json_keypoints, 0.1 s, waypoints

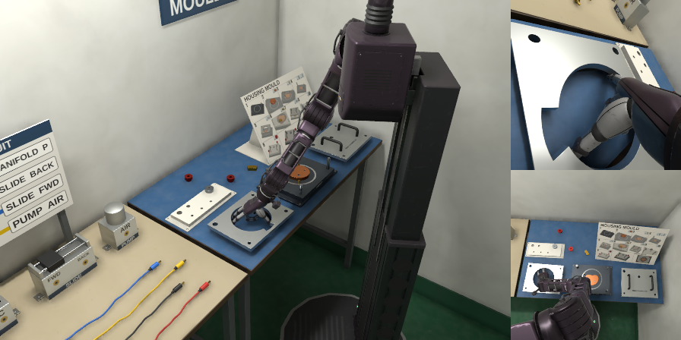R 362 -28 4, -14 -1 -99, 99 7 -14, 77, tips 18 -16 101, 22 120 82, 5 28 69, -16 120 84, -15 27 61. Base. Camera 238 1174 1070, 8 -82 -57, -100 -10 0
{"arm": {"points": [378.6, -27.2, 122.8, 313.4, -31.5, 10.9, 409.6, -24.8, -3.0], "thumb": [18.3, -15.8, 101.3], "index": [22.3, 120.2, 81.8], "middle": [4.8, 28.3, 68.9], "ring": [-15.6, 120.5, 83.7], "little": [-14.6, 27.5, 61.1]}, "base": [0.0, 0.0, 0.000]}

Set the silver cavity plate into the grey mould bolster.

{"arm": {"points": [377.7, -27.0, 138.8, 311.6, -31.5, 26.8, 411.0, -24.7, 13.0], "thumb": [21.7, -29.6, 93.4], "index": [22.5, 120.4, 80.6], "middle": [4.8, 28.3, 68.8], "ring": [-18.9, 128.2, 72.8], "little": [-14.5, 26.6, 61.5]}, "base": [0.1, -0.1, 0.000]}
